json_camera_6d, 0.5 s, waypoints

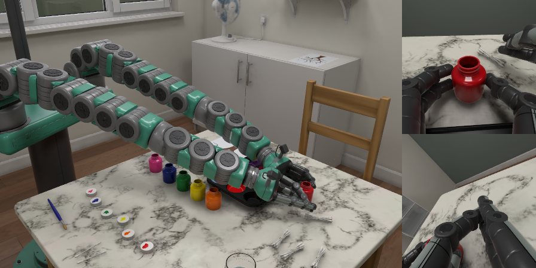R 291 175 1006, 93 34 -12, -35 82 -45, 0, tips 0 17 141, 12 21 158, -12 21 158. L 304 168 1093, 59 61 -53, -79 31 -53, 40, tips 0 29 146, 12 -29 147, -12 -28 146. Camera 1389, 0 -90 -43
{"right": {"position": [0.291, 0.175, 1.006], "rotation": [0.058, -0.459, -0.887, -0.355, 0.821, -0.448], "gripper": 0.000, "thumb": [0.000, 0.017, 0.141], "index": [0.012, 0.021, 0.158], "middle": [-0.012, 0.021, 0.158]}, "left": {"position": [0.304, 0.168, 1.093], "rotation": [0.162, -0.731, -0.662, -0.790, 0.306, -0.531], "gripper": 0.040, "thumb": [0.000, 0.029, 0.146], "index": [0.012, -0.029, 0.147], "middle": [-0.012, -0.028, 0.146]}}

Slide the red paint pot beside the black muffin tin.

{"right": {"position": [0.293, 0.186, 1.009], "rotation": [0.058, -0.459, -0.887, -0.354, 0.821, -0.448], "gripper": 0.000, "thumb": [0.000, 0.034, 0.126], "index": [0.012, 0.015, 0.157], "middle": [-0.012, 0.015, 0.157]}, "left": {"position": [0.305, 0.168, 1.094], "rotation": [0.162, -0.731, -0.662, -0.790, 0.306, -0.531], "gripper": 0.025, "thumb": [0.000, 0.021, 0.144], "index": [0.012, -0.023, 0.146], "middle": [-0.012, -0.023, 0.145]}}
